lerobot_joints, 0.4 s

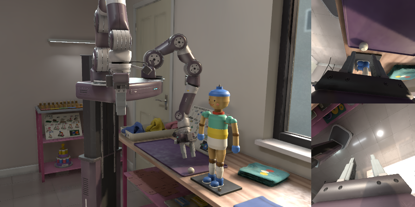R joints 40 16 13 121 1 30 97, 311 -396 445, 0 0 -100, 68 -73 0, 45. L joints 38 55 80 64 137 35 148, 271 238 96, 33 -22 -92, 54 84 0, 44. Torso joints 990. Base. Camera 886 -1107 606, -52 84 -15, 85 53 1
{"right_j1.pos": 40.1, "right_j2.pos": 16.4, "right_j3.pos": 12.6, "right_j4.pos": 121.0, "right_j5.pos": 0.5, "right_j6.pos": 29.9, "right_j7.pos": 96.6, "right_grip.pos": 48, "left_j1.pos": 37.7, "left_j2.pos": 54.9, "left_j3.pos": 79.6, "left_j4.pos": 64.1, "left_j5.pos": 137.4, "left_j6.pos": 34.6, "left_j7.pos": 148.2, "left_grip.pos": 47, "t1.pos": 990.1, "forward.pos": 0.0, "left.pos": 0.0, "turn_left.pos": 0.0}

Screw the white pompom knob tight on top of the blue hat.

{"right_j1.pos": 40.5, "right_j2.pos": 15.2, "right_j3.pos": 12.7, "right_j4.pos": 122.3, "right_j5.pos": 0.7, "right_j6.pos": 29.4, "right_j7.pos": 96.1, "right_grip.pos": 48, "left_j1.pos": 39.2, "left_j2.pos": 54.8, "left_j3.pos": 80.0, "left_j4.pos": 64.3, "left_j5.pos": 136.7, "left_j6.pos": 34.8, "left_j7.pos": 147.2, "left_grip.pos": 47, "t1.pos": 990.1, "forward.pos": 30.2, "left.pos": -16.9, "turn_left.pos": 0.0}
